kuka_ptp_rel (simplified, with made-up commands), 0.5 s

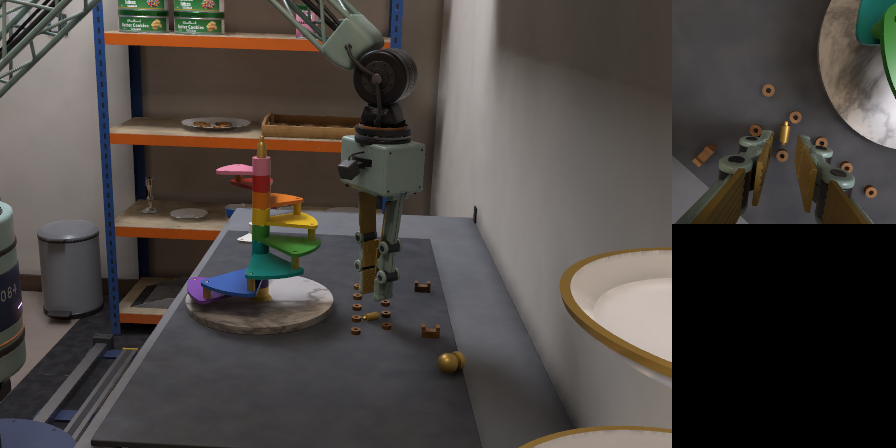R joints 16 47 83 0 50 -53, 887 -248 856, 0 0 -100, -60 80 0, 27. Torso joints 19. Base. Camera 853 -1413 1293, -3 96 -28, 100 4 3

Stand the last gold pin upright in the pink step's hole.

PTP_REL {A1 0.00, A2 1.70, A3 0.84, A4 0.00, A5 -2.54, A6 0.00}
